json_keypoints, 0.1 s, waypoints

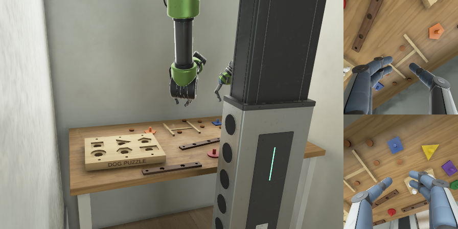R 538 -221 176, 0 0 -100, -31 -95 0, 35, tips 0 -27 145, 12 25 147, -12 25 147. L 522 42 175, -1 0 -100, 72 69 0, 35, tips 0 27 145, 12 -25 146, -12 -25 146. Base. Camera -799 534 563, 90 -30 -31, -30 -95 4
{"right": {"points": [539.0, -220.1, 296.1, 546.9, -194.3, 176.0, 529.9, -246.7, 176.3], "thumb": [0.0, -26.8, 145.1], "index": [11.5, 25.5, 146.8], "middle": [-11.5, 25.5, 146.8]}, "left": {"points": [523.4, 41.7, 295.3, 542.1, 60.8, 175.1, 502.8, 22.9, 175.4], "thumb": [0.0, 26.8, 145.1], "index": [11.5, -24.9, 146.1], "middle": [-11.5, -24.9, 146.1]}, "base": [0.0, 0.0, 0.000]}

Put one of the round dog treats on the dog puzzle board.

{"right": {"points": [538.8, -219.9, 251.2, 546.7, -194.1, 131.1, 530.1, -246.7, 131.4], "thumb": [0.0, -27.0, 145.2], "index": [11.5, 25.8, 146.8], "middle": [-11.5, 25.8, 146.8]}, "left": {"points": [523.2, 42.2, 250.9, 542.1, 61.4, 130.8, 502.5, 23.1, 131.1], "thumb": [0.0, 27.1, 144.9], "index": [11.5, -25.3, 146.2], "middle": [-11.5, -25.3, 146.2]}, "base": [0.0, -0.4, 0.000]}
